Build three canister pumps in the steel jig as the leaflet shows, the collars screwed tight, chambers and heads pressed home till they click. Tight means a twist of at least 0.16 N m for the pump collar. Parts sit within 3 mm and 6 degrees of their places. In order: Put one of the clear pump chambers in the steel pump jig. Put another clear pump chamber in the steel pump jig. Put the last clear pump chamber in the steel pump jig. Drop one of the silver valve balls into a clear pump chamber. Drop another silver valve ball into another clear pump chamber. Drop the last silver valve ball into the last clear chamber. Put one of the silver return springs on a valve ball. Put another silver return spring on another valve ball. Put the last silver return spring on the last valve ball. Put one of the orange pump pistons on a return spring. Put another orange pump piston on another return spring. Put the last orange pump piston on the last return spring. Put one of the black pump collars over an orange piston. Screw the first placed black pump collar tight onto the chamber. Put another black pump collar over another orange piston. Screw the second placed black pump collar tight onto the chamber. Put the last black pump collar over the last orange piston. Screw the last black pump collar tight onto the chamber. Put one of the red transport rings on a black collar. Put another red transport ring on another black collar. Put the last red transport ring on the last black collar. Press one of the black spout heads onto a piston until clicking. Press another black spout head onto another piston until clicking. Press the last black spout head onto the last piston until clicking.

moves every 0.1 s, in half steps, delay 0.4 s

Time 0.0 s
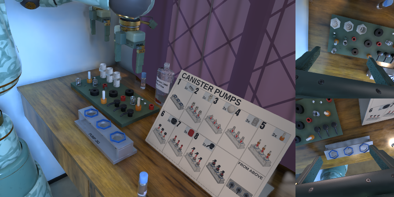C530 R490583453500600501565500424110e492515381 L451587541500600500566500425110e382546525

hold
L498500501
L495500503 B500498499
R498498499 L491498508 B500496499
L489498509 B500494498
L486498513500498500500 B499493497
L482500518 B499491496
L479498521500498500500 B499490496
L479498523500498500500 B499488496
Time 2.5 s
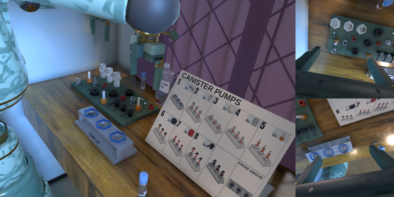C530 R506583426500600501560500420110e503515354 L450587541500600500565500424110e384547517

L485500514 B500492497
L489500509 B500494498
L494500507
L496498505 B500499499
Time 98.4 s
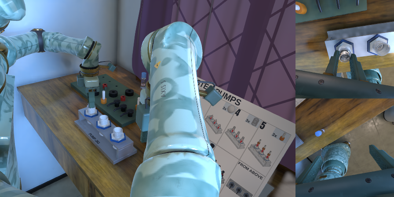C530 R512583341500600501539501408110e504551271 L456627454500600500534500406033e397581495

L500486500
L500472506
L504464535
L507466567
L512482595
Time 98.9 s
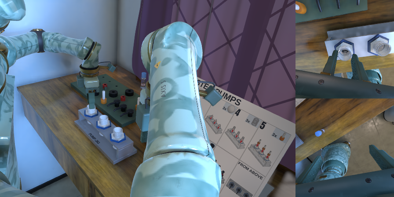C530 R512583341500600501539500408110e504551271 L456626454500600500534500406032e397580495

L513500610500498500494
L515514613
L513518606502500501500
L510522586
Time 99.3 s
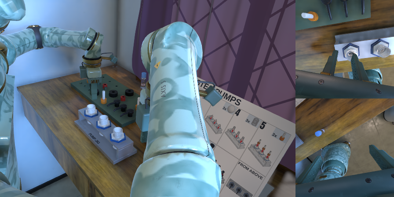C530 R512583341500600501539501408110e504551271 L458620466500600499534499406032e393577496

L507524562
L504522537
L503520520
hold
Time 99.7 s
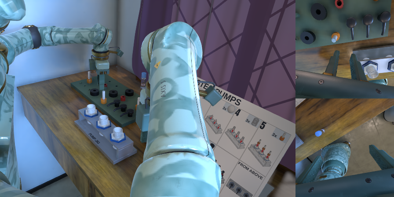C530 R512583341500600501539501408110e504551271 L461623486499600499534499406026e390578496

L500504500
hold
hold
L499504502
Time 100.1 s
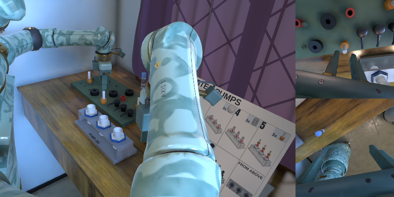C530 R512583341500600501539501408110e504551271 L462628493500600500534500406026e390580495

L499514502
L500532500
L500546500
L500540500
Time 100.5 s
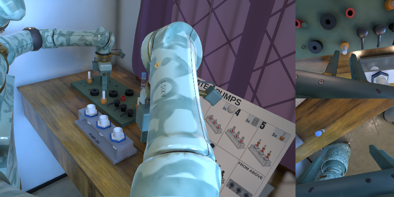C530 R512583341500600501539501408110e504551271 L462628493500600500534500406026e390580495

L498522499
L499506498
hold
hold
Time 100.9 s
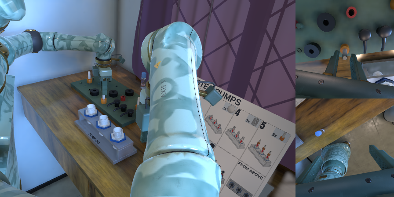C530 R512583341500600501539501408110e504551271 L462635493499600500534500406026e390582495

L500500500500500500474
hold
hold
hold
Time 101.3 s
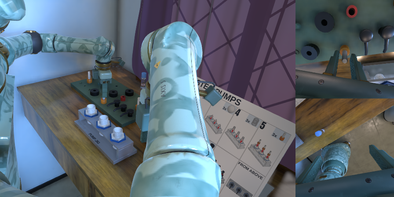C530 R512583341500600501539501408110e504551271 L462637493500600500534500406026e390583495

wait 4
L498498501
hold
hold
hold
L500488500
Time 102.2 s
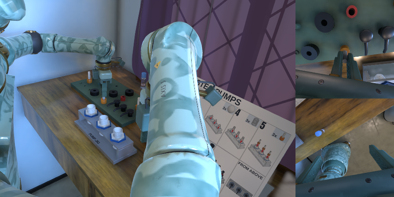C530 R512583341500600501539501408110e504551271 L462637493500600500534500406011e390583495

L500472500
L498456499
L500446492
L511438464
L525434430
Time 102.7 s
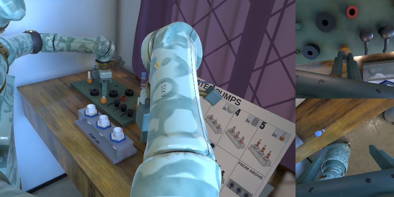C530 R512583341500600501539500408110e504551271 L462636493500600500534500406011e390583495

L534440398500500500500
L539452380
L542462373
L544466373
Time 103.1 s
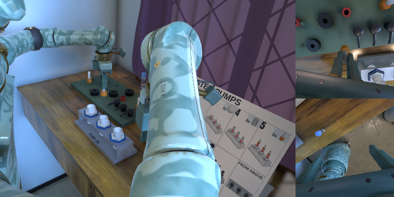C530 R512583341500600501539500408110e504551271 L464622486500600500534500406011e394578495

L545470369
L545476369e604482466
L545484367e607486456
L542494371e603488447
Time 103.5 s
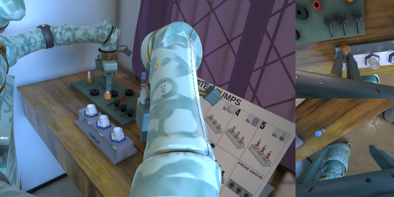C530 R512583341500600501539500408110e504551271 L471615464500600501535501406011e405576494

L539512380e594500442
L533526401e574516447
L520528439
L507520477
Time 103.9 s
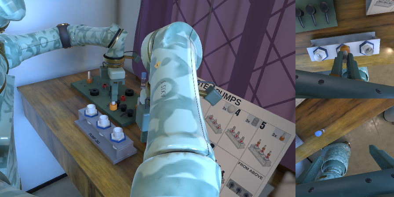C530 R512583341500600501539500408110e504551271 L481610433500600501535501406011e432570484

L501510498
hold
hold
hold
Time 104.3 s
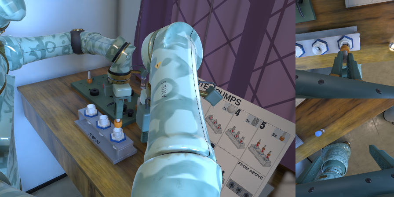C530 R512583340500600501539501408110e504551271 L486615420500600501535501406011e442572476

hold
L499502498
L499506498
L499510498499502502500
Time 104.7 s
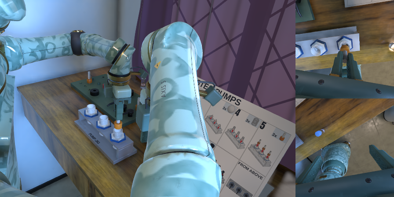C530 R512583340500600501539501408110e504551271 L486616420500600500535500406011e442573476

L500510500
L500510500500500500500
L498510499
L498510499
L498510499
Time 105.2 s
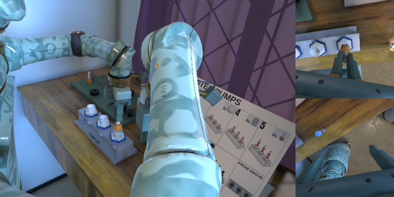C530 R512583341500600501539501408110e504551271 L486617420499600500534500406011e442574476

L500512500
L500512500
L500510500
L498510499
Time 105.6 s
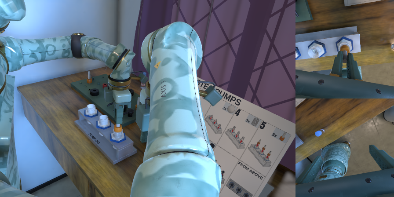C530 R512583341500600501539501408110e504551271 L486620420500600500534500406011e442576476

L498510499500500500513
hold
hold
hold
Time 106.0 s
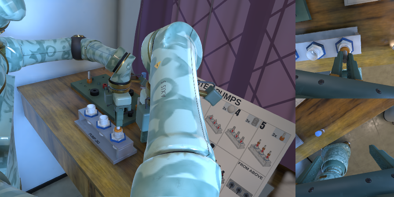C530 R512583341500600501539501408110e504551271 L486622420500600500534500406011e442578476

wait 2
L498486499
L498472499
L498456499
L501450504
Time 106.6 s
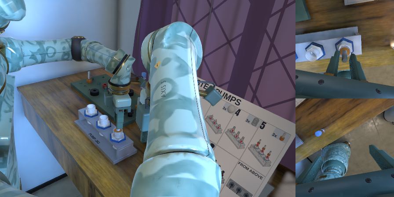C530 R512583341500600501539501408110e504551271 L486623420500600500534500406024e442579476

L508454536e486476513
L516466572e470492524
L523488600e459508532
L525508612500500500503e458522529
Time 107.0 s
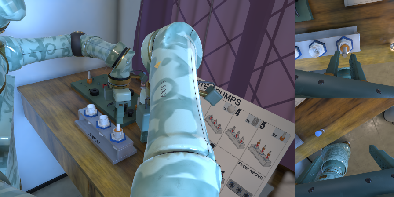C530 R512583340500600501539501408110e504551271 L486615420500600500534500406024e442572476

L526522616
L526526618
L526530616
L526532616
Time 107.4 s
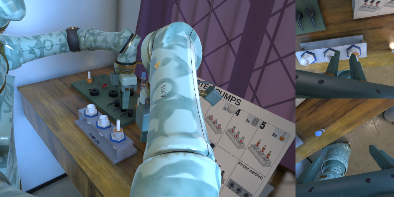C530 R512583341500600501539501408110e504551271 L490612435500600499534500406024e437572480

L525532614
L524532609e499532496
L518530587
L513530562
